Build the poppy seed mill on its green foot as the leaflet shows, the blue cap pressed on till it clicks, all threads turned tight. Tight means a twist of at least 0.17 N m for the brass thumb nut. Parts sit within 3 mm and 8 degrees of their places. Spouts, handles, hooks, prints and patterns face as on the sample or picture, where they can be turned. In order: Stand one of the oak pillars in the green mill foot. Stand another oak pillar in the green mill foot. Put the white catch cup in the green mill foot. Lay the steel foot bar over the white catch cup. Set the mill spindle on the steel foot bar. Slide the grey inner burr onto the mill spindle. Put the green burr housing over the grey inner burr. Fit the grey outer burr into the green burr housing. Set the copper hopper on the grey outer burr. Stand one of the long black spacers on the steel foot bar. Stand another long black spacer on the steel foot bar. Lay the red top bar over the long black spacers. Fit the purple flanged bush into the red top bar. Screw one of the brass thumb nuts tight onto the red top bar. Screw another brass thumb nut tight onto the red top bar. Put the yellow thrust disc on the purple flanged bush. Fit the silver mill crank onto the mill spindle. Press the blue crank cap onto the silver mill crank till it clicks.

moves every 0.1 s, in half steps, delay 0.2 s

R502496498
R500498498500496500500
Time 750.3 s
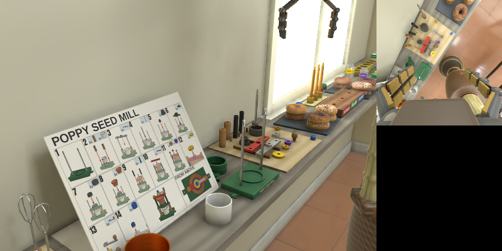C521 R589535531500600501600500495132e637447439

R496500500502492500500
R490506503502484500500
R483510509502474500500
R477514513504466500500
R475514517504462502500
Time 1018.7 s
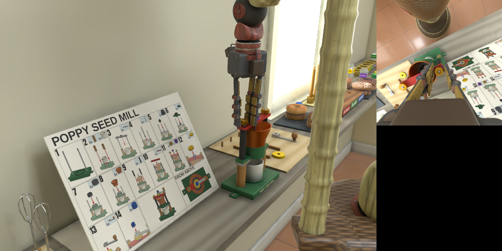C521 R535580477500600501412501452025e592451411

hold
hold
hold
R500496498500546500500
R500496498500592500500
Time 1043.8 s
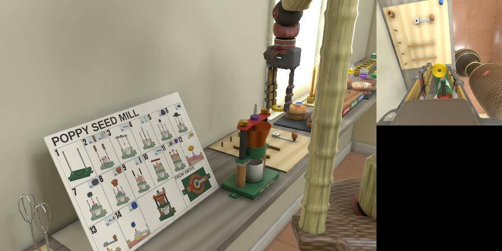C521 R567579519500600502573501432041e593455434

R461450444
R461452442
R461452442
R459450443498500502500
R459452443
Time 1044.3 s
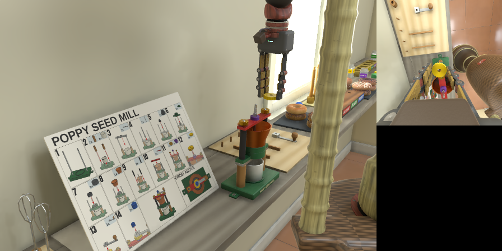C521 R558568506500600501573501432041e595451419

R461454446
R463458448
R471472456
R480488469
R491498483
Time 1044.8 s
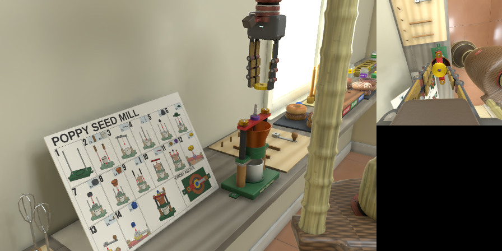C521 R548558494499600501573501432041e597448409

hold
hold
hold
R502496496
R500502494
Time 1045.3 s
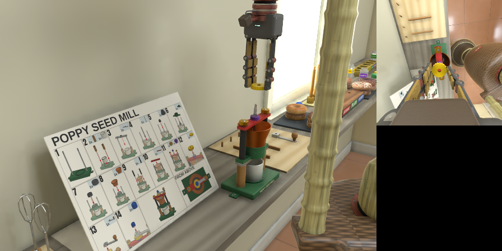C521 R547558492499600500573501432041e597448409

R498512494
R497526490
R495542488
R495548488
R499546490
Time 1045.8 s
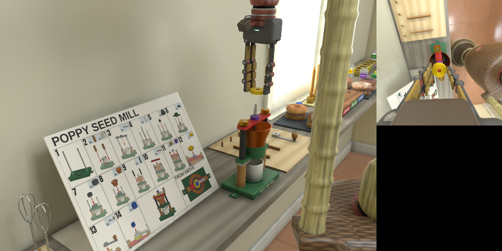C521 R546565490499600500573501432041e596449410

R500536494
R502528496
R502520498
R502518496
R502514498
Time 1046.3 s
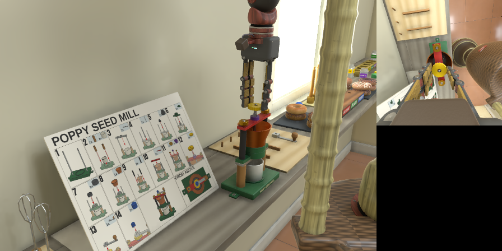C521 R545573489499600500573501432041e594450413

R502512498
R502508498
hold
hold
hold
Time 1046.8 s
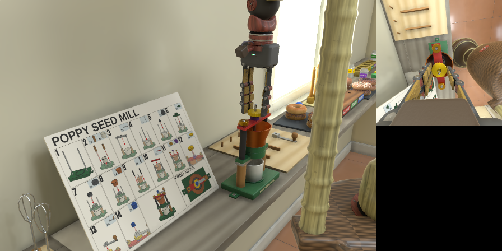C521 R545577489499600500573501432041e593451415

hold
R502498498
R502502498
R502504498
R502506498
hold
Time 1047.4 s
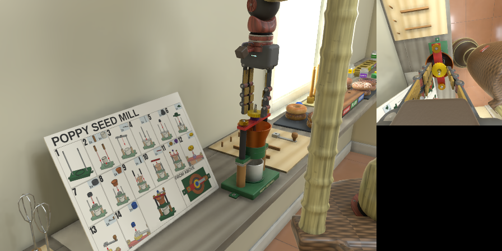C521 R545577490499600500573501432041e593451415

hold
R502502496500500500510
hold
hold
hold
hold
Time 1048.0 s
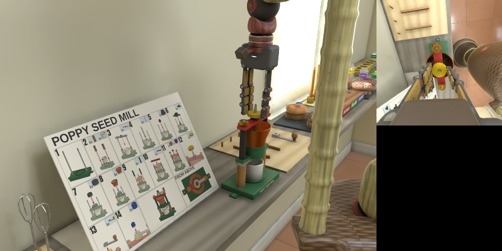C521 R545578490499600501573501432044e593451415

hold
R504494496
R504482498
R502464498500500500487
R504438504500496500500
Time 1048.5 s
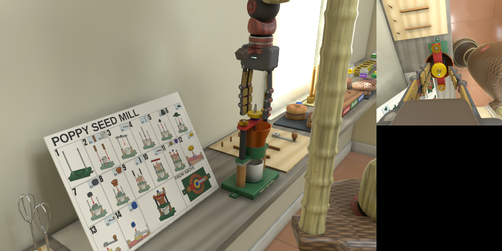C521 R545577489499600500573501432051e593451415

R507422510500492500500
R518434533500482500500
R527468554500470500500
R536512574498458498500
R539544585500454498500
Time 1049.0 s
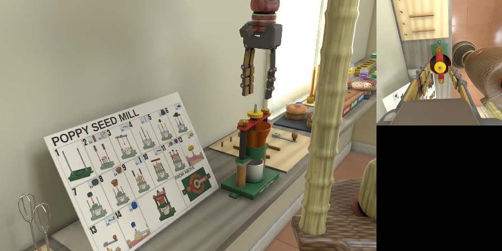C521 R548563495498600500581501441051e595449413

R541560587502452498500
R543562585504450500500
R545560583504450500500
R545560583504450500500
R543562587504450500500
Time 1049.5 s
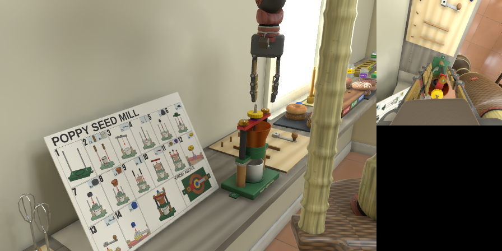C521 R558577518499600499598500479039e590455433

R541564587502450500500
R541564587502450498500
R541564587504450498500
R543562585504450500500
R543562585504450500500
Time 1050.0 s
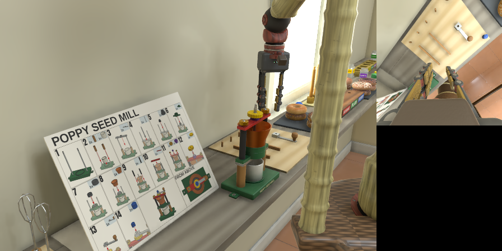C521 R568594540500600499597500523038e589466455

R543562587504450500500
R541564587504450500500
R541564585504450500500
R539564581504452500500
R534558568504460500500
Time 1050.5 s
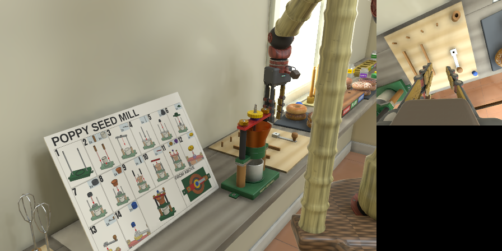C521 R578610563500600500579500562038e592482476

R525550550502470500500
R514530527
R506510508504494498500
hold
hold
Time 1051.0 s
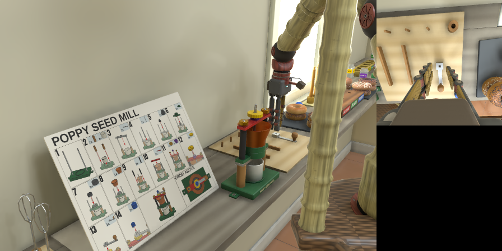C521 R583621574500600500563500578038e593494486

hold
R502506500
R500514500
R500526496
R500532496500500502500
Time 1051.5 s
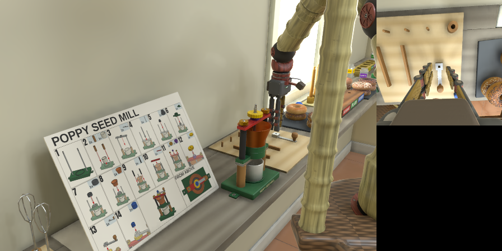C521 R583623574500600501563499578038e593494486

R502530496
R502522498500500500477
R502512498
R502504498500500500500
R502498498
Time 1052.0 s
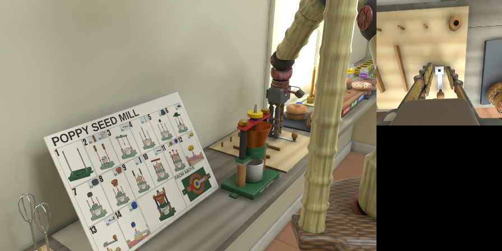C521 R583630574500600501563499578038e593498488

hold
hold
hold
hold
hold
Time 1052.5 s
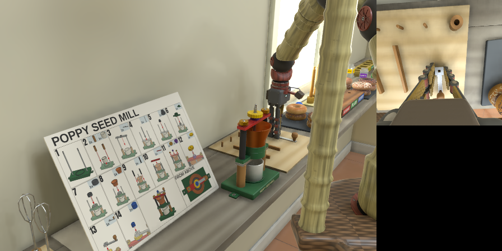C521 R583630574500600501563500578023e593498488

R500488496500498500490
R499476490500496500500
R490454473500488500500
R481438455500476500500
R470424434500464500500
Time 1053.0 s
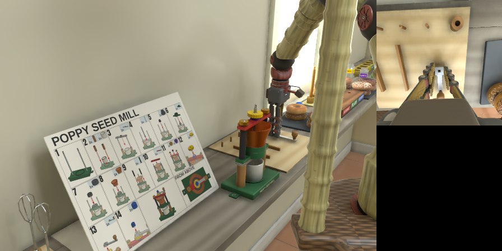C521 R582626572500600501560500580023e593495486

R463420422498458500500
R461418415498454500500
R461420413498452500500
R461420413498452500500
R459420413498452500500
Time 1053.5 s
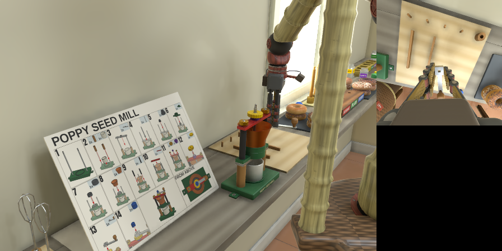C521 R573608553500600502528499596023e590476468

R459420415498452500500
R459420413498454500500
R461420413496454500500
R461420413498452500500
R459420415498452500500
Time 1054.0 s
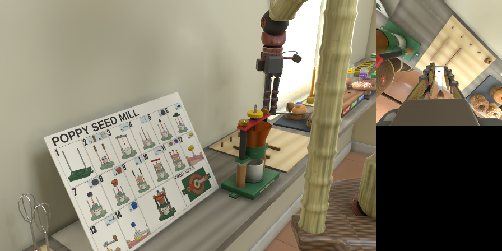C521 R562586530500600501483499599023e589462446

R459420415498452500500
R459420413498452500500
R461420413498452500500
R461418413498452500500
R461422415496454500500
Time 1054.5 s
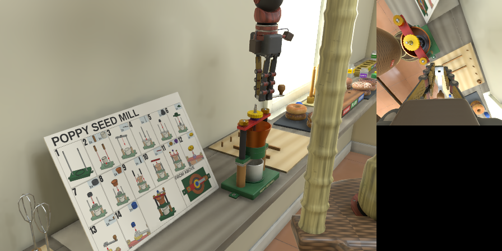C521 R551567508500600502444499583023e592452424

R463438422498456500500
R466460430498460500500
R477490449498472500500
R488514469498484500500
R495520488
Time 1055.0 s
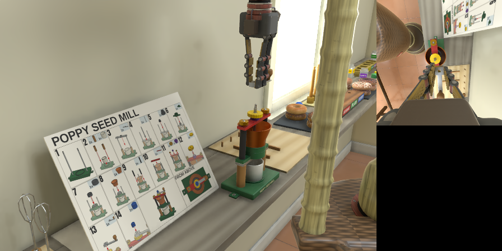C521 R543557492501600501422500562023e596448410

hold
hold
hold
hold
hold
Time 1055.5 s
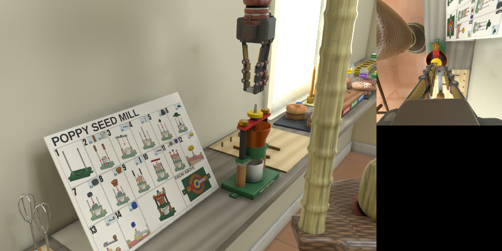C521 R543560491500600500420500560023e595449410

R506506496
R510516493498500502500
R515528489
R515532489498500502500
R511530491
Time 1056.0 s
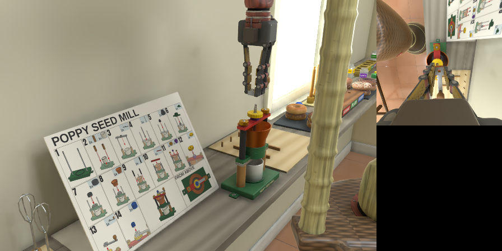C521 R544564490499600499420500560023e595449411

R504522494
R502516496500500500500
R502514498
R502514498
R502512498
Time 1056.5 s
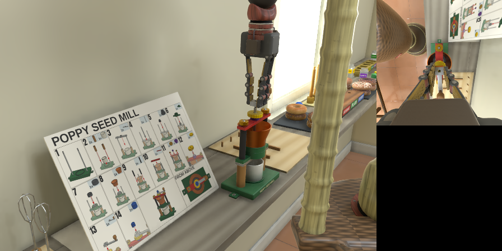C521 R545571489499600498420500560023e594450413

hold
hold
hold
hold
hold
R502498498500506500500
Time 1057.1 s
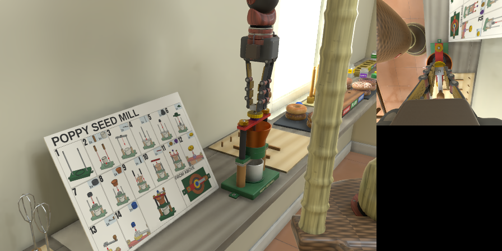C521 R545573489499600498420500560023e594450414

R502502498500514500500
R502506496500522500500
R502506496500524500500
R502502496502512500500
R502500498502494500500
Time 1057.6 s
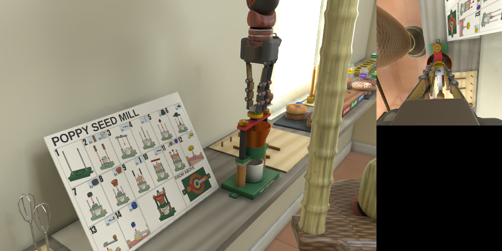C521 R545574489499600498428500570023e593451414

R502502498500484500500
R502504498500482500500
hold
hold
hold
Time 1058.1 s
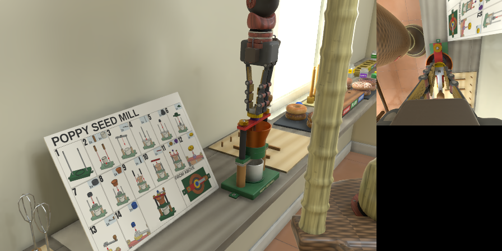C521 R545575489499600499423500563023e593451415

R502500496500500500510
R502500496500500500509
hold
hold
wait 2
R504492498
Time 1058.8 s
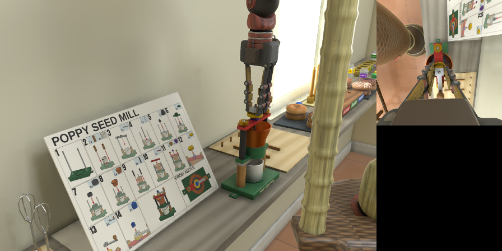C521 R545575489499600499423500563033e593451415

R504478498
R502450498
R502420498
R510406507500500500503
R523414519
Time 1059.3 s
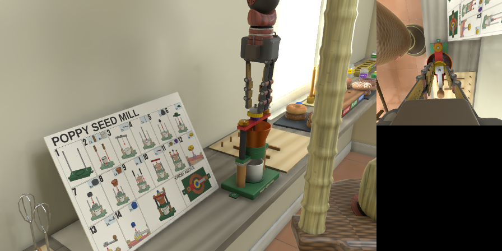C521 R545569489499600499423500563032e596449411

R540446538498504500500
R555486557500506500500
R566524568500506500500
R570546570500506500500
R572556568500506498500
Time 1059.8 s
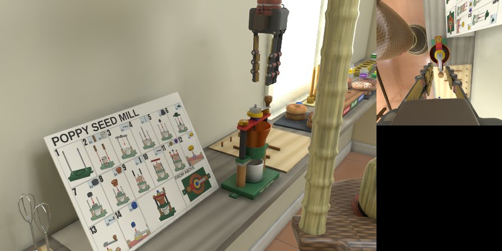C521 R555557500498600499425500566035e597449413

R572560568502506498500
R570560568504506498500
R570558568504508498500
R570558570502508498500
R572558570502506498500
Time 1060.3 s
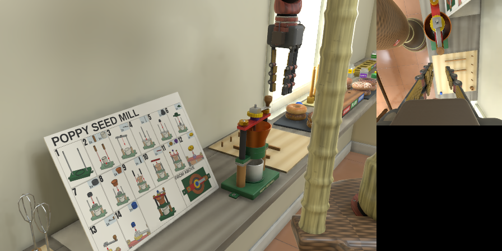C521 R572572519499600499428500570035e596453430

R572560570502506498500
R570560568504506498500
R570560568504508498500
R570558568
R570558570502506500500
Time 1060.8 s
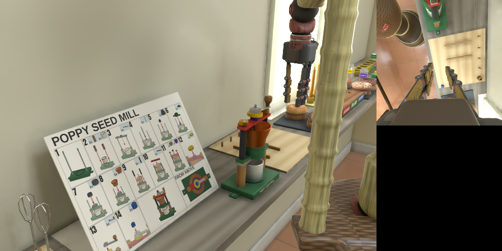C521 R588586535499600499432500573035e599462449

R570558570502508500500
R570560570502508498500
R570560570504506498500
R566564566504506498500
R562572562504506498500
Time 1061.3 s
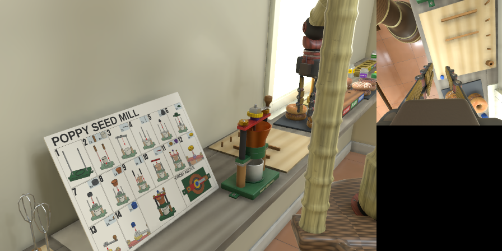C521 R607603555499600499437500578035e605475468

R549576547502504498500
R532570528
R515550513502502498500
R506522502
hold
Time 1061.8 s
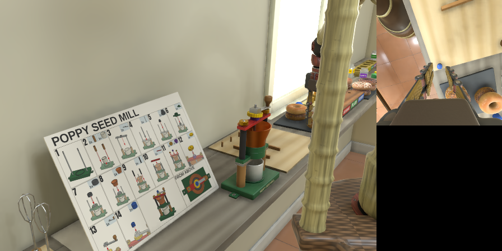C521 R617619566500600499439500579035e610488481

R500496496502500500500
hold
R502500500
R502506500
R502514498
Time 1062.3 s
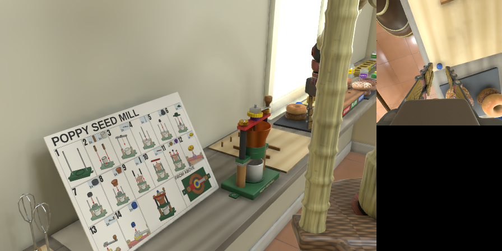C521 R617621566500600500440500580035e610489481

R500526496
R500534498
R500534498
R502524498502502500475
R502512498
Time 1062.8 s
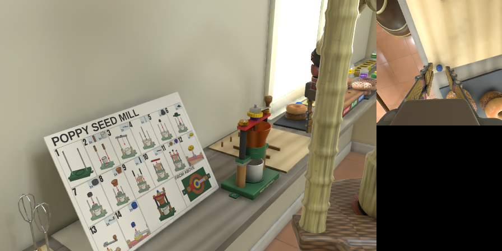C521 R617627566500600500440500580035e611493484

R502504496
hold
hold
hold
hold
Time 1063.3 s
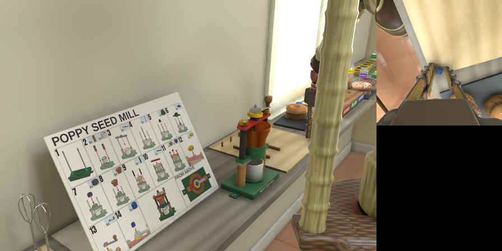C521 R617630566500600501440499580024e611494484

hold
hold
hold
R500482498
R500464498
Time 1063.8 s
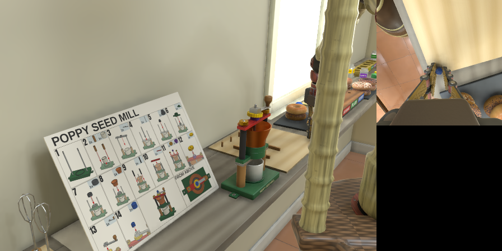C521 R617630566500600501440499580018e611494484

R494432492
R487410481498498500500
R470398464
R455406447498496500500
R442420436500496500500
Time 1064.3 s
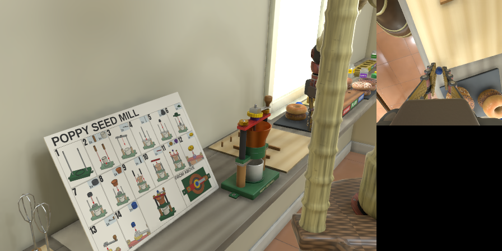C521 R616616564500600501440499580017e609483476

R438432432500496500500
R438438430498496502500
R438438430498494502500
R438438430
R438438428498496500500
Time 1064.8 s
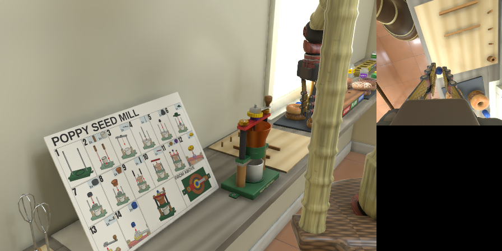C521 R599597547500600502437499577017e602468458

R436438428498496502500
R436438430498494502500
R438438430
R438438430498496500500
R438438430498494502500
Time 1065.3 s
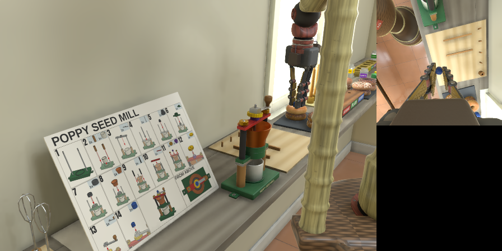C521 R584583531500600502434499575017e597457439

R436438430498494502500
R438438430498496502500
R438436430498496500500
R438438428498496500500
R436438428498496502500
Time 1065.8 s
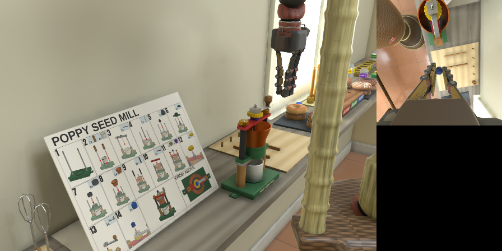C521 R568568514500600502431499573017e596451421

R436440430498494502500
R438446432
R442472434498496502500
R449500441498496502500
R464532458
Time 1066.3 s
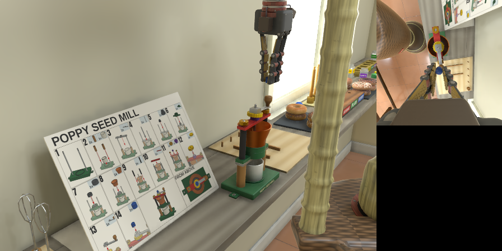C521 R552554497500600502428499570017e598448408

R479548475
R493538490
hold
hold
hold
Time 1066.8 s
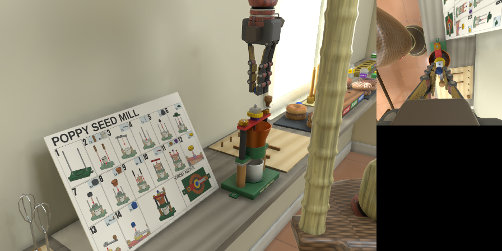C521 R545562490500600501427499569017e597449408

hold
R500504498
R500514498
R500524498
R498526498
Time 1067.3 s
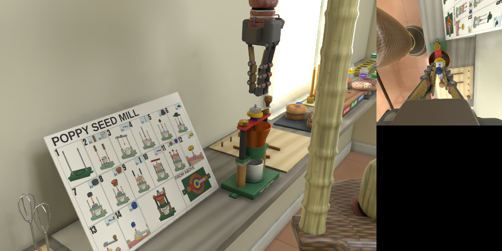C521 R545562489500600501427499569017e597449409

R500524498
R500518498
R502512498
R502508496
hold
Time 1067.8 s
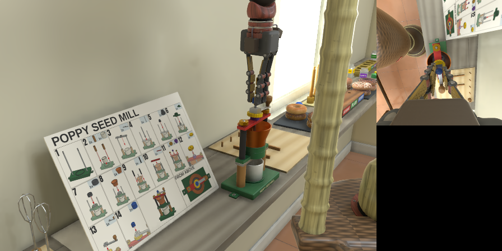C521 R545569489500600501427499569017e595450411

R502498498
hold
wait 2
R502500498
R502504498
R502510498
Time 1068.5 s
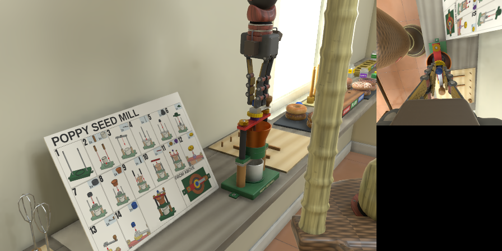C521 R545570489500600501427499569017e595450412

R502514496
R502516496
R502524496
R502530496
R502534498
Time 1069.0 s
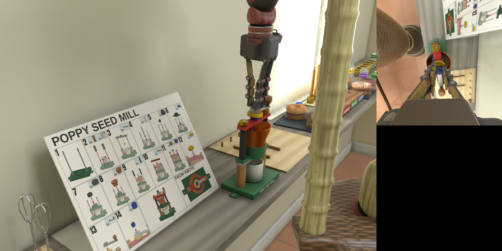C521 R545572489499600502427498569017e594450413

hold
hold
R502528496
R502522496
R502510498
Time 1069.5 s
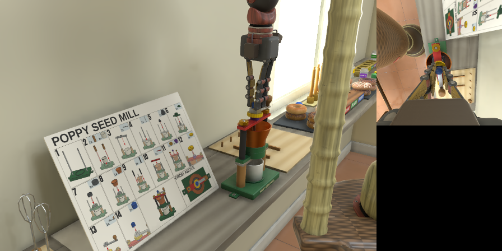C521 R545572489499600502427498569017e594450413

R502498498
R502492496
R502488496
hold
hold
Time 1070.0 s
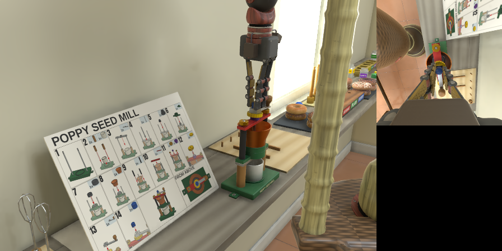C521 R544571489500600501427499569017e594450412

hold
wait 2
R502498496
R502502494
R500504494500500500510
R500500494
